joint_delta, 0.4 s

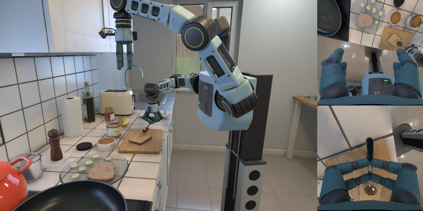R joints 64 78 -70 135 -98 92 88, 342 -274 66, -2 -4 -100, -85 53 -1, 1, tips 19 -9 108, 19 8 108, -19 7 108, -19 -8 108. L joints 151 2 -137 50 -23 107 -58, 472 87 443, 0 0 -100, 0 -100 0, 112, tips 19 66 131, 19 -66 131, -19 -66 131, -19 66 131. Torso joints 747. Base. Camera 428 892 489, -10 -96 -25, -99 11 0

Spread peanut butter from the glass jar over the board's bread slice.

R486497489495480485500499t500503498i500495497m500495497r500505496 B500500500
